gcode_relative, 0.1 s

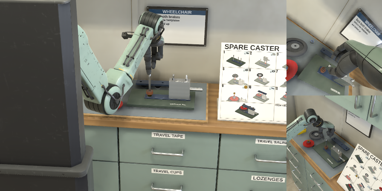R 663 -217 1060, 4 0 -100, 100 -4 4, 36, tips 19 29 148, 31 84 150, 8 84 150, -13 48 80. Base. Camera -1099 -354 1788, 90 8 -43, 9 -100 0

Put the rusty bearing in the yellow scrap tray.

G91 G1 X0.0 Y-0.3 Z-12.2 A0.0 B0.0 C0.0 S36.6
